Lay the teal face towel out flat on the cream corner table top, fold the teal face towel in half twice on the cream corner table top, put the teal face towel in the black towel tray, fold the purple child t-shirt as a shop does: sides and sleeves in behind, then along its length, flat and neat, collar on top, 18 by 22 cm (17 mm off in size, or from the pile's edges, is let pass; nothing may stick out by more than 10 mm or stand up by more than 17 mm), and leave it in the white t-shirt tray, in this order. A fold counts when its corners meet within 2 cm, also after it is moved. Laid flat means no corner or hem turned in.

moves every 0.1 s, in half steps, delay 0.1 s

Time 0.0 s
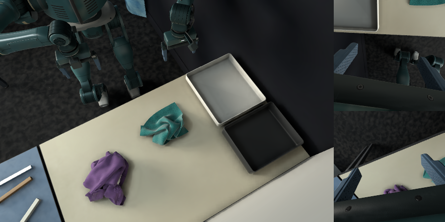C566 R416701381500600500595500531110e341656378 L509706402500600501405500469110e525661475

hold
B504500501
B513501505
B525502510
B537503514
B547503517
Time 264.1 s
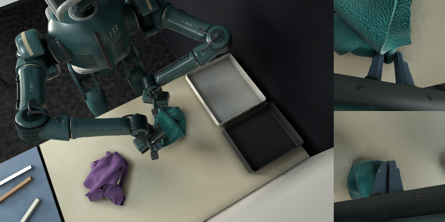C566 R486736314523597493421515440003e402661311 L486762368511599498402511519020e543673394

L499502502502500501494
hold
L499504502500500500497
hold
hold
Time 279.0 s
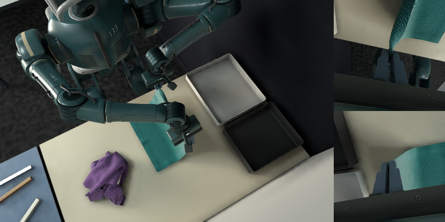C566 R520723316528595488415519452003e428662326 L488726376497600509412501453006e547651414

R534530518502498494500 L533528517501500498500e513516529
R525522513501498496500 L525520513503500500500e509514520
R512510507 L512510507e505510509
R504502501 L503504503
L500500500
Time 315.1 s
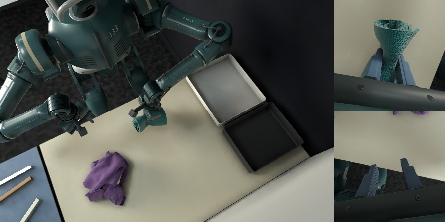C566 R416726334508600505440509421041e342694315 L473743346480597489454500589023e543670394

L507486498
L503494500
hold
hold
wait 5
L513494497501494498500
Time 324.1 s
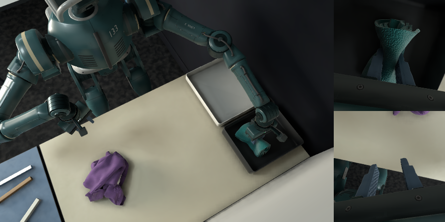C566 R416726334508600505440509421041e342694315 L590754325511598482411501454021e545684397

L504506501499500502513
L506506502
L503504503500500500507
L503504503
L504506501500500500507
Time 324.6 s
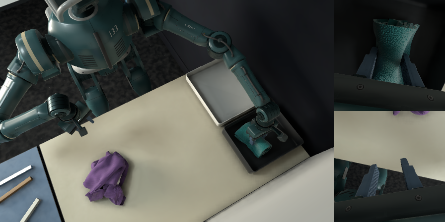C566 R416726334508600505440509421041e342694315 L591755326510598481411500454042e545685397

L504506501
L504504501500500500507
L502504501
L502504501
hold
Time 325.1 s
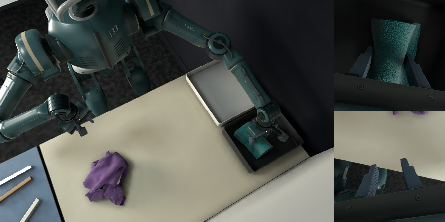C566 R416726334508600505440509421041e342694315 L592756326510598481411500454056e544686396

hold
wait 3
L503502503502500501509
L506502502502500501518
L507504504
L507504504500502500518
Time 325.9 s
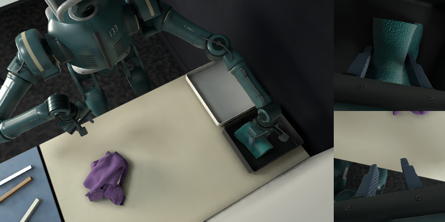C566 R416726334508600505440509421041e342694315 L593756326509598482411500454065e543687395

L507502504
L507502504500500500510
L509502505
L509502505501500498509
L509502505
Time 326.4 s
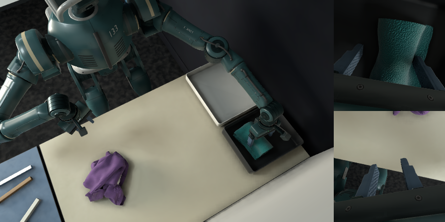C566 R416726334508600505440509421041e342694315 L595757328509598482411500455092e542688394

L507502504500500500500
hold
hold
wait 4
L500502500
hold
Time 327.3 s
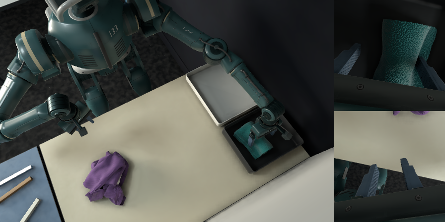C566 R416726334508600505440509421041e342694315 L596757328509598482411500455100e542689393

L500504500
L497502497
L494502495
L491502495
L491502495
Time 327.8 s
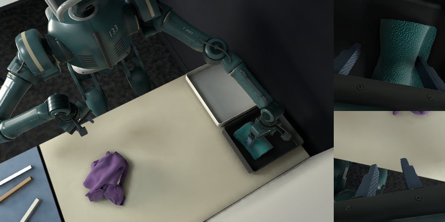C566 R416726334508600505440509421041e342694315 L596758328509598482411500455100e542689393

L491502495
L489502494
L489502494
L491502495
L491502495
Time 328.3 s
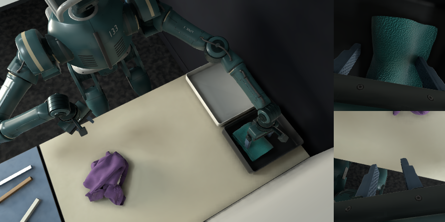C566 R416726334508600505440509421041e342694315 L593758326509598482411500455100e543688394

L491502495
L494502495
L495502496
hold
hold
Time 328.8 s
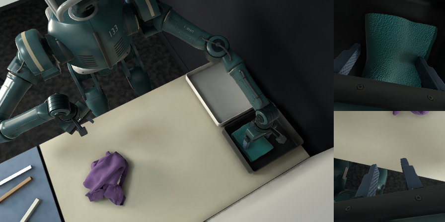C566 R416726334508600505440509421041e342694315 L591758325509598482411500455100e543688395

L500502500
hold
L500500500502500494500
L500494500508498484500
L500488500512496476500
L500488500513496475500
L498488499513496475500
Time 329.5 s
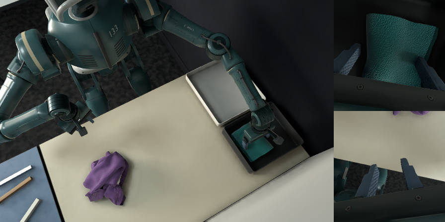C566 R416726334508600505440509421041e342694315 L591757325520597487412512454100e544685396

L496490499515496476500
L496494499511498480491
L495498496507500488500
L494502495504500495486
L493506496500500500500
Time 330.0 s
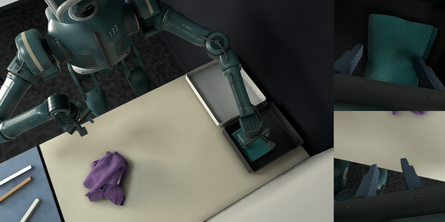C566 R416726334508600505440509421041e342694315 L590754324538593497417533454091e543681393

L493508496497500503492
L493506496499500504500
L493506496498500506490
L491508495496502507500
L495508496495502509490
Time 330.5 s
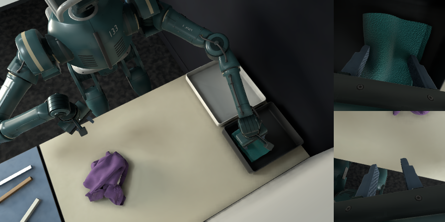C566 R416726334508600505440509421041e342694315 L587755323535593496416530454066e542682393

L495506496494502511500
L497508497494500511496
L494508498493502512500
L496508499493502515497
L497510497492502516500
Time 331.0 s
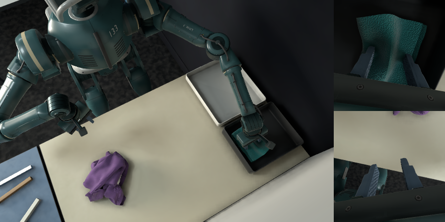C566 R416726334508600505440509421041e342694315 L586756323526596490413519454053e543683395

L498510499493502515500
L497510500494502513500
L499510502495502512500
hold
hold
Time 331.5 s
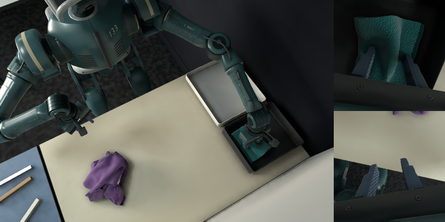C566 R416726334508600505440509421041e342694315 L586757322514598484411505455050e544686396

hold
L499508502503498500500
L499508502504498495500
L500506503504500495506
L502506504503500497500
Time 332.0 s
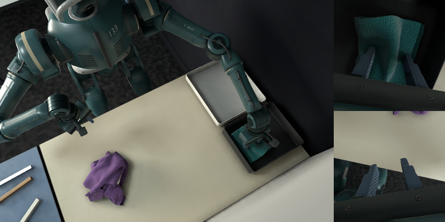C566 R416726334508600505440509421041e342694315 L586757322516598485411507454050e544685396

L505508504502500501508
L506506505499500504500
L506506505499500504506
L508506506499500504500
L506504505499500504506
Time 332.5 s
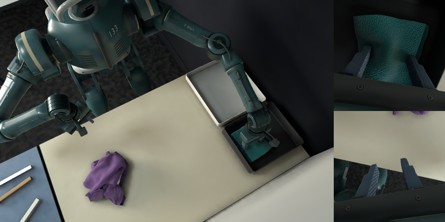C566 R416726334508600505440509421041e342694315 L587757323516598485411507454068e544686396

L508504506
L507506504499500504506
L507506504
L507504504499500502506
L507504504499500502500
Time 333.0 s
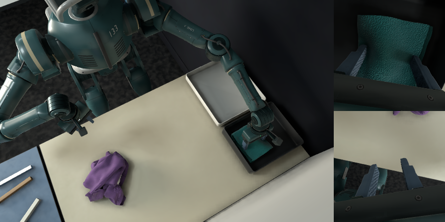C566 R416726334508600505440509421041e342694315 L588758324513598484411504454080e544687396

L507504504499500502506
L507504504
L506504502
L504504501500500500500
hold
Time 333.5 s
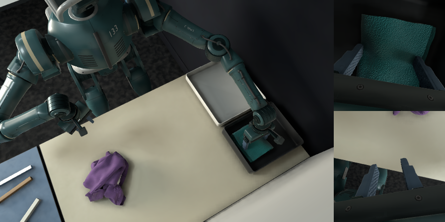C566 R416726334508600505440509421041e342694315 L590758324512598483411502454092e544688396

L502504501
hold
hold
L502496501500500500503
L502484501500500500507
L500472503
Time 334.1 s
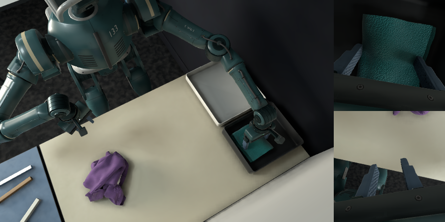C566 R416726334508600505440509421041e342694315 L590757325511598483411502454098e544688396

L500462503
L497458503
L496458505502500501500
L495460512503500503500
L494462516505500504500
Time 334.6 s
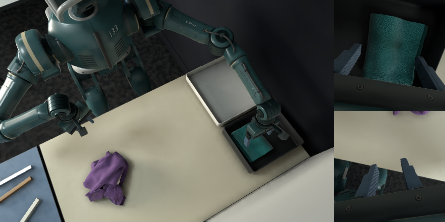C566 R416726334508600505440509421041e342694315 L589747326511598483411502454099e546682399

L492464522507500504500
L490468525509500505500
L489470529509500508500
L489472529509500508500
L490480525508500506500e505482509
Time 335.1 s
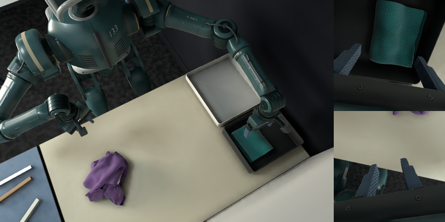C566 R416726334508600505440509421041e342694315 L587737332506599490411501454099e549677404

L492486519506500505500
hold
L499498502
L500500500
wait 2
L502506494498500496500
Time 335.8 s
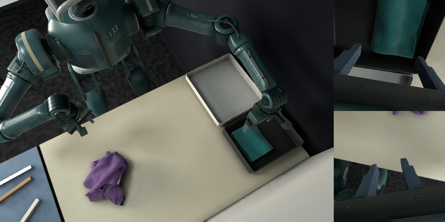C566 R416726334508600505440509421041e342694315 L586735336503600494411500455099e549674406

L505510488494500492496
L507516482489500491500
L509522476486500489493
L508526475487500487500
L505526478489500488500
